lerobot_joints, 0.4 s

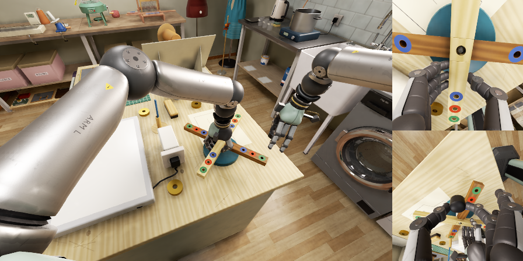R joints 111 32 -126 76 -61 31 -41, 642 -233 175, 1 21 -98, -100 4 0, 25, tips 0 -22 145, 23 78 145, 0 21 146, -23 79 145. L joints 102 -5 -126 68 -59 22 -127, 604 -17 88, 4 1 -100, -38 -92 -3, 29, tips 0 25 144, 23 -22 147, 0 -22 146, -23 -22 146. Torso joints 934. Base. Head 8 46. Camera 137 9 672, 68 10 -72, 14 -99 0
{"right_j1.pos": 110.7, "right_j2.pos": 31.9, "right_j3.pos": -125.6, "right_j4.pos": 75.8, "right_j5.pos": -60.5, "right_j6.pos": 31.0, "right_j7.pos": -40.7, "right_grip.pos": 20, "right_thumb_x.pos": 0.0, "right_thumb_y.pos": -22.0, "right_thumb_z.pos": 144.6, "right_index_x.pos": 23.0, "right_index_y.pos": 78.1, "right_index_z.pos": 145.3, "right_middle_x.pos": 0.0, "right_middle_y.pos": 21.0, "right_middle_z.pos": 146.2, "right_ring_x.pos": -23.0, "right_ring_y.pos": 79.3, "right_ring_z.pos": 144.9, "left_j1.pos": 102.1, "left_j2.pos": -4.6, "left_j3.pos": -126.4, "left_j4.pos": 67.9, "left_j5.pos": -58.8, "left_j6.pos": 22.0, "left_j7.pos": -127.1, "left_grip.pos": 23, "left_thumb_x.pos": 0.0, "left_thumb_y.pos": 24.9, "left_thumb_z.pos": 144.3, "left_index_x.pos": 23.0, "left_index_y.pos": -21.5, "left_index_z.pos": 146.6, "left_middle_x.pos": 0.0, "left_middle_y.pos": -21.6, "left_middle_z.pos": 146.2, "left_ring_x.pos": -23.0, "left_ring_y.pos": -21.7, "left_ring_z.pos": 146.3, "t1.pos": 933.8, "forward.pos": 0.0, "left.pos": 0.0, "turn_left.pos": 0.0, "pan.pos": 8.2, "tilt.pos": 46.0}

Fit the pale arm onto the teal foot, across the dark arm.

{"right_j1.pos": 110.7, "right_j2.pos": 31.9, "right_j3.pos": -125.6, "right_j4.pos": 75.8, "right_j5.pos": -60.5, "right_j6.pos": 31.0, "right_j7.pos": -40.7, "right_grip.pos": 8, "right_thumb_x.pos": 0.0, "right_thumb_y.pos": 7.3, "right_thumb_z.pos": 131.4, "right_index_x.pos": 23.0, "right_index_y.pos": 78.0, "right_index_z.pos": 145.4, "right_middle_x.pos": 0.0, "right_middle_y.pos": -25.8, "right_middle_z.pos": 115.3, "right_ring_x.pos": -23.0, "right_ring_y.pos": 78.9, "right_ring_z.pos": 145.1, "left_j1.pos": 101.8, "left_j2.pos": -4.6, "left_j3.pos": -126.6, "left_j4.pos": 67.9, "left_j5.pos": -58.5, "left_j6.pos": 21.6, "left_j7.pos": -127.0, "left_grip.pos": 11, "left_thumb_x.pos": 0.0, "left_thumb_y.pos": -5.2, "left_thumb_z.pos": 131.2, "left_index_x.pos": 23.0, "left_index_y.pos": -2.7, "left_index_z.pos": 139.7, "left_middle_x.pos": 0.0, "left_middle_y.pos": -3.7, "left_middle_z.pos": 139.3, "left_ring_x.pos": -23.0, "left_ring_y.pos": -3.9, "left_ring_z.pos": 140.4, "t1.pos": 933.9, "forward.pos": -0.2, "left.pos": 0.2, "turn_left.pos": 0.0, "pan.pos": 8.2, "tilt.pos": 46.0}
